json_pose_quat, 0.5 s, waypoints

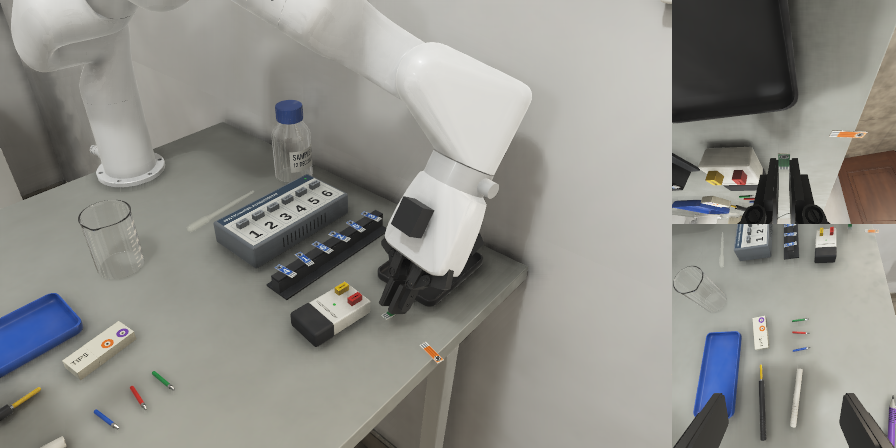R 464 -132 978, -3 57 -82, 97 -17 -15, 89. L 686 256 834, -17 -47 -86, 94 -34 0, 9. Camera 910 -198 1298, -47 67 -58, 83 56 -2
{"right": {"position": [0.464, -0.132, 0.978], "rotation": [0.241, -0.745, -0.597, -0.174], "gripper": 0.089}, "left": {"position": [0.686, 0.256, 0.834], "rotation": [0.152, 0.790, 0.555, -0.212], "gripper": 0.009}}

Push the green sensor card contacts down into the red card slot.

{"left": {"position": [0.643, 0.250, 0.857], "rotation": [0.155, 0.775, 0.577, -0.205]}}
